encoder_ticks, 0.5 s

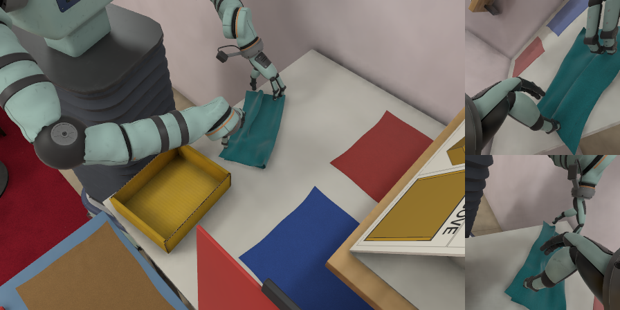R joints 58 31 -71 81 107 -55 -35, 436 9 40, -1 3 -100, -10 99 3, 60, tips 13 3 104, 18 75 105, 3 76 105. L joints 18 36 -36 113 37 -88 72, 442 184 42, 0 0 -100, -100 5 0, 57, tips 13 -7 105, 18 -75 106, 4 -78 105. Torso joints 314. Base. Camera 739 -505 780, -29 50 -81, 87 49 -1
2705,2399,1235,2964,3265,1423,1652,60,13,3,104,18,75,105,3,76,105,2254,2453,1643,3333,2469,1048,2864,57,13,-7,105,18,-75,106,4,-78,105,314,0,0,2048

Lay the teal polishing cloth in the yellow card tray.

2719,2381,1235,2942,3282,1399,1636,51,13,8,104,18,72,105,3,73,105,2320,2529,1605,3293,2591,1217,2626,61,12,-2,104,18,-76,106,4,-76,105,314,0,0,2048
